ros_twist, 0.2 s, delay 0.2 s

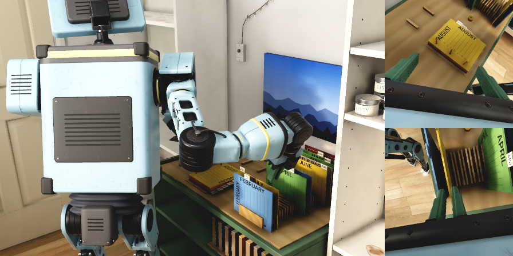R -81 -550 196, 32 26 -91, 63 -78 0, 12. L 356 -246 177, -30 -65 -70, -91 41 1, 110. Base. Camera -1315 -407 817, 94 8 -34, 8 -100 -4

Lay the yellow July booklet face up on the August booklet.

right_twist: {linear: {x: -0.006, y: 0.001, z: -0.148}, angular: {x: 0.00, y: 0.00, z: 0.00}}
right_gripper: {position: 0.012}
left_twist: {linear: {x: 0.000, y: 0.000, z: 0.000}, angular: {x: 0.00, y: 0.00, z: 0.00}}
left_gripper: {position: 0.110}
cmd_vel: {linear: {x: 0.000, y: 0.000}, angular: {z: 0.00}}
